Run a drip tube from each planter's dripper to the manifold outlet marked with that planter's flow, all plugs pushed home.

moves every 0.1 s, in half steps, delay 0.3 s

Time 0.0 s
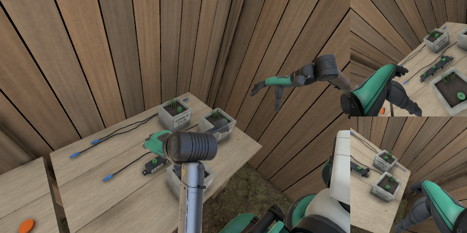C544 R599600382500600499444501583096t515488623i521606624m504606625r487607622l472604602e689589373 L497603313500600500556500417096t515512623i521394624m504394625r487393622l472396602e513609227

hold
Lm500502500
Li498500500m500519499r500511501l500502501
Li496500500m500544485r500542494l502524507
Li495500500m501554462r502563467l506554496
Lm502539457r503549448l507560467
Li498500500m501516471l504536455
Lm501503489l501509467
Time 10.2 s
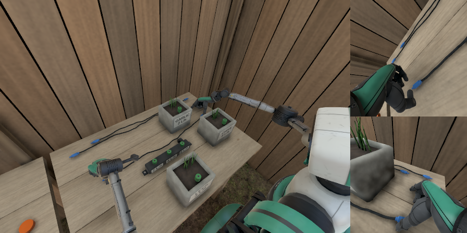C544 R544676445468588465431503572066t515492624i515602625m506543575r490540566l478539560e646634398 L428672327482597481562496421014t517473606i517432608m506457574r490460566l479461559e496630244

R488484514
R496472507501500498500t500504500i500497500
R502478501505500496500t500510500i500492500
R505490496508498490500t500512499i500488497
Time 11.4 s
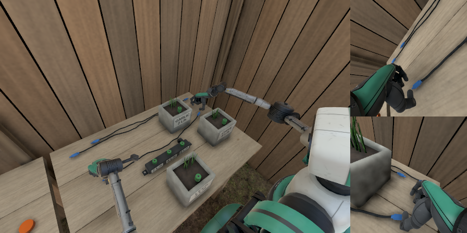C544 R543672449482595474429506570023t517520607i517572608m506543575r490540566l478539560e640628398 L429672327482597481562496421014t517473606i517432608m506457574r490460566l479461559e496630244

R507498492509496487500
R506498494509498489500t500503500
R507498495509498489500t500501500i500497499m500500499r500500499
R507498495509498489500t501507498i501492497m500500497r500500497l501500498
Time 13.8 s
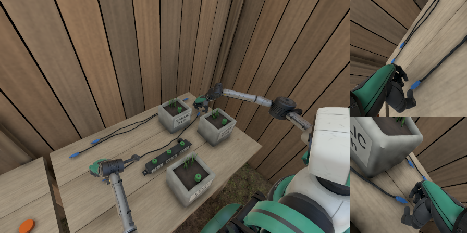C544 R549675443518598500420514558014t517526607i517567607m506543574r490541566l479539560e640623398 L430674328481597482561498421014t517473606i517432608m506457574r490460566l479461559e496630244

R496526495496492503500 L504526502502500501500
R498526499 L502526501
R498518499 L500516500
hold
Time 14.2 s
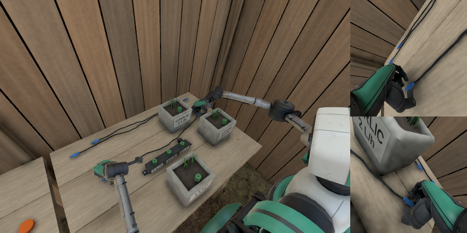C544 R548681441514599497413514548014t517526607i517567607m506543574r490540566l479539560e640627398 L431679329480597484562500421014t517473606i517432608m506457574r490460566l479461559e497632243

R502514496i499503503
hold
Ri499504504
R502508496499498497500
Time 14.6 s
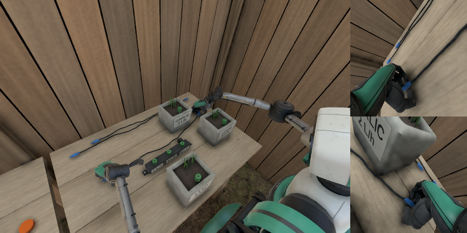C544 R548681441513599497413513548013t517526607i518566605m506543574r490540566l479539560e639627398 L431680329479597485561501421014t517473606i517432607m506457574r490460566l479461559e497632243

R502506496t501503500i500501504 L500502500t501498500i500502501
R501506498t501505500i500497502 Lt500495500i500504501
Ri500496501
Rt500503500i501495500 Lt500497500i501505500
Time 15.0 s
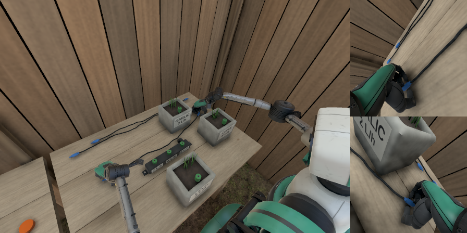C544 R548681441513599497413512547012t517528607i517566607m506543574r490540566l479539560e640627398 L431680329479597485561501421012t517472606i517433607m506457574r490460566l479461559e497632243

Rt500502500i501495501 Li500505501
Rt500502500 Lt500499500i500504501
Rt500502500i500496501 Lt500498500i500504501
Rt500503500i500496501 Lt500497500i501505500
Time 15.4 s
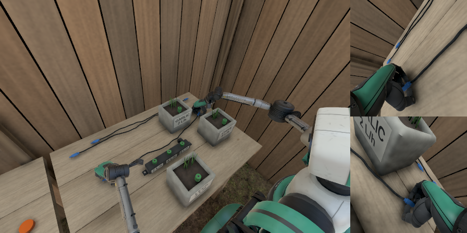C544 R547681441513599497413513547005t518532607i519560607m506543574r490540566l479539560e640627398 L431680329479597485561501421005t517468607i518439608m506457574r490460566l479461559e497632243

Rt500502498i500497499 Lt500497500i500503500
Rt501510494i502491495m500500498r500500498l500500498 Lt501494496i501507496m500500499r500499499l500500499
Rt502518489i503484490m500500497r500500497 Lt502486491i503513491m500500497r500500497l500500497
Rt503520488i504482488m500500497l501500497 Lt503480487i504519487m500500497l501500497
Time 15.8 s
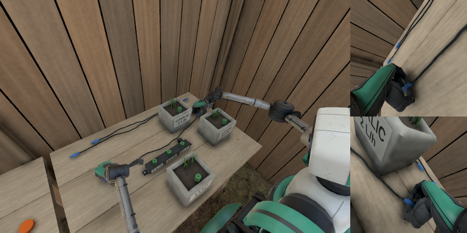C544 R547681440513599497413513547002t518533607i518558608m506543574r490540566l479539560e640627398 L431680329479597485561501421003t517467607i518441608m506457574r490460566l479461559e497632243

Ri503481488m500500497r500500497 Lt502482489i504518488m500500497r500500497
Rt503519489m500500497r500500497l501501498 Lt502482490i504520488m500500497r500500497l501499498
Rt502519489m500500497r500500497l500500498 Lm500500497r500500497l500500498
Rm500500497r500500497l500500498 Lm500500497r500500497l500500498
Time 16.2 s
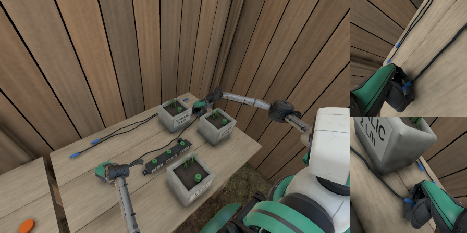C544 R548681440513599497413513547000t518535605i519558607m506543570r490540563l479539557e640627398 L431680329479597485561500421000t518464604i519442607m506457571r490460563l479461556e497632243

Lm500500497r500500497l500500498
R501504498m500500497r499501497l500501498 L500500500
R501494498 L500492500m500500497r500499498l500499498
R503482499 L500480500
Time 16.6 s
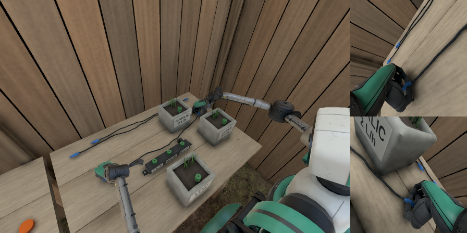C544 R548681440513599497413513547000t518536605i519558607m506543567r491540559l479540554e640627398 L431680329479597485562501421000t518464605i519442607m506457567r491460559l479460554e497632243

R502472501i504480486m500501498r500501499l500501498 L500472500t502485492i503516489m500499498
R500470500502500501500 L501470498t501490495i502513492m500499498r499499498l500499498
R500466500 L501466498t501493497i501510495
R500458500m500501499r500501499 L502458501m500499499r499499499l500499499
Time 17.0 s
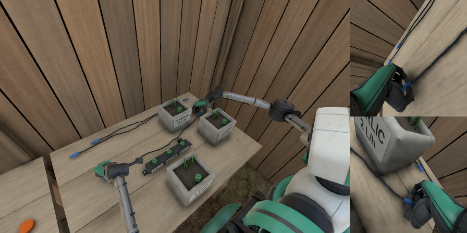C544 R548677441514599497413514547000t518536605i519558607m506544563r490542557l478541552e640626398 L431676329480597484561500421000t518464605i519442608m506456564r491459557l479459552e497631243

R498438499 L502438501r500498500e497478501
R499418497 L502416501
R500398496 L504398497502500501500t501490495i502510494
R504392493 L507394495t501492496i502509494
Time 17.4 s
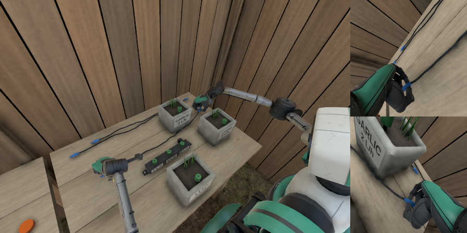C544 R547668440514599498413513547001t518536605i518558607m506545562r490542556l478542551e640622399 L432667329479597484561500421002t518465606i518442608m506455562r490458556l478458550e496629243

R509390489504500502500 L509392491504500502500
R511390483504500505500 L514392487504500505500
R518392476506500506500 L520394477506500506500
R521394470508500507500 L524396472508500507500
